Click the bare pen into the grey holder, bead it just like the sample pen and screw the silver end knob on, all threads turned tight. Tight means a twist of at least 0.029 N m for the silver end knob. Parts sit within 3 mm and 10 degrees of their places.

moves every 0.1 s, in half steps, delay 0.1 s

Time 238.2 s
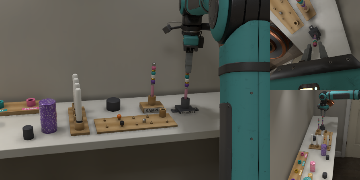C521 R550589534500600500509500600024

R461468465
R438494447
R421524433
R412546425500500500497
R408558423
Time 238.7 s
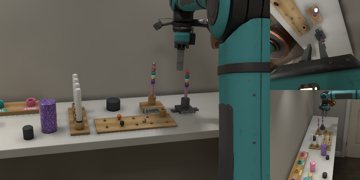C521 R540587526500600500510500600024

R407564421
R410566422
R412572425
R419580430
R428588438
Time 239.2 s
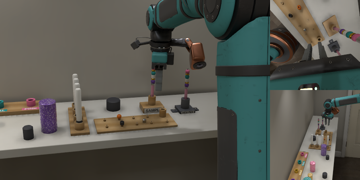C521 R521601510500600501510499600021

R446588454
R463580468
R480562482
R492544491
R499522496
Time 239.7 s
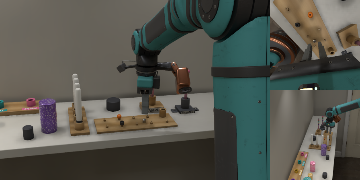C521 R512618503500600500510500600021

hold
R502502499
hold
hold
hold
hold
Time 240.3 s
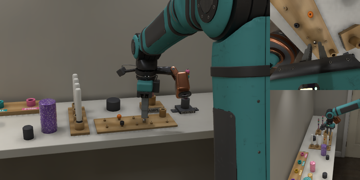C521 R512620502500600500510500600021

hold
R502496499
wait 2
R502506499
R502516499
R502524499
R500526500
R500522500
R500518500
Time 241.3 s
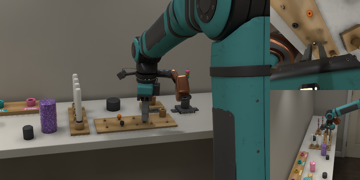C521 R512624502500600500510500600021

R500512497
hold
R500500497
R502498499500500500478
hold
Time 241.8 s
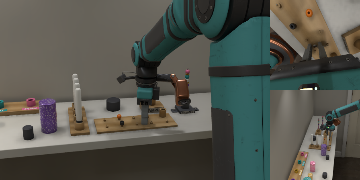C521 R512626502500600500510500600021

hold
hold
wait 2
R500484497
R502466499
R505434503500496500500
